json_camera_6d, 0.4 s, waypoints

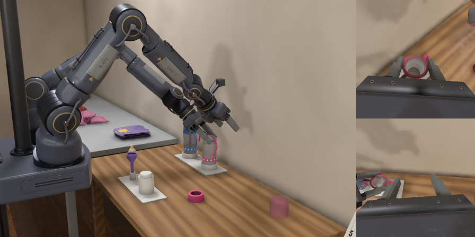R 178 25 1517, 58 58 57, 59 18 -79, 74. L 131 79 1663, 68 72 -9, -35 23 -91, 58. Base. Camera 595, -2 -97 -23
{"right": {"position": [0.178, 0.025, 1.517], "rotation": [0.558, -0.795, 0.239, 0.590, 0.177, -0.788], "gripper": 0.074}, "left": {"position": [0.131, 0.079, 1.663], "rotation": [0.639, -0.652, -0.409, -0.352, 0.225, -0.909], "gripper": 0.058}, "base": [0.000, 0.000, 0.000]}

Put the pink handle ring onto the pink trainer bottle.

{"right": {"position": [0.178, 0.025, 1.516], "rotation": [0.549, -0.798, 0.246, 0.598, 0.170, -0.783], "gripper": 0.074}, "left": {"position": [0.131, 0.082, 1.664], "rotation": [0.644, -0.640, -0.418, -0.360, 0.229, -0.904], "gripper": 0.054}, "base": [0.000, 0.000, 0.000]}
